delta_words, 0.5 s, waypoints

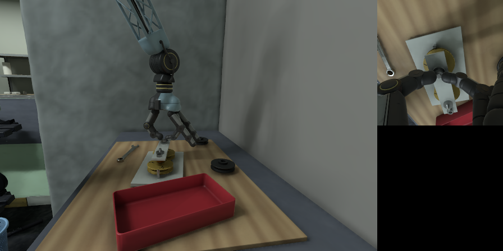R -86 197 655, 0 100 0, 96 0 -27, 8, tips 0 -19 158, 30 119 162, 0 13 160, -30 118 163. Camera 299, 1 21 98, 100 -2 0

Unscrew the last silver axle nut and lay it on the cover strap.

R left 2 away 1 ccw 60 close 8t500510496i500487509m500486492r500487508
